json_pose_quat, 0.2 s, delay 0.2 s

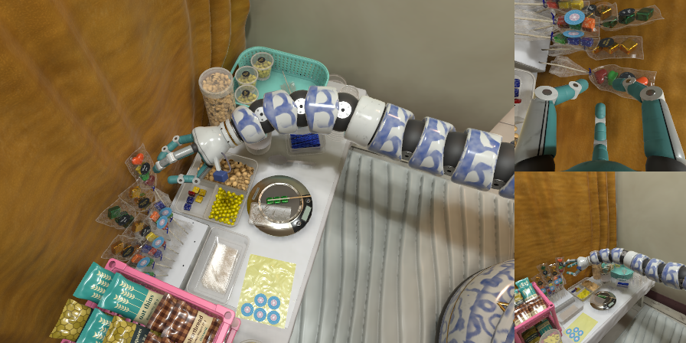R 985 340 470, 45 84 -31, 67 -9 73, 42, tips 0 -29 147, 26 14 147, -25 15 147. Camera 570 471 1185, 32 -32 -89, -74 -67 -3
{"arm": {"position": [0.985, 0.340, 0.470], "rotation": [0.058, -0.451, -0.672, -0.584], "gripper": 0.042, "thumb": [0.000, -0.029, 0.147], "index": [0.026, 0.014, 0.147], "middle": [-0.025, 0.015, 0.147]}}

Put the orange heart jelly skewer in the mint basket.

{"arm": {"position": [0.986, 0.368, 0.470], "rotation": [0.057, -0.452, -0.669, -0.588], "thumb": [0.000, -0.028, 0.147]}}
